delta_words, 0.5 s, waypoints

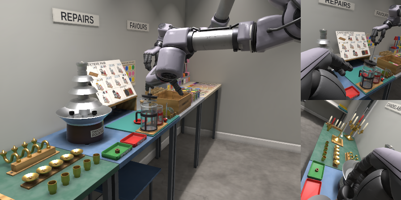R 8 142 1385, -9 98 -18, -71 -19 -68, 18, tips 15 28 124, 22 62 126, 5 59 124, -12 43 56, -28 40 51. L 67 152 866, 38 68 63, 68 25 -68, 96, tips 15 10 124, 26 -103 125, 5 -104 125, -16 -104 121, -39 -101 104. Base. Camera 513, 0 23 97, 100 -1 0

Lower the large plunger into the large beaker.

R left 1 down 12 near 1 tipnear 2 close 15t505541481i498475488m500482490r500500500l500500500 L right 0 tipaway 0t500500500i500498500m500500500r500500500l499500500 B500500500
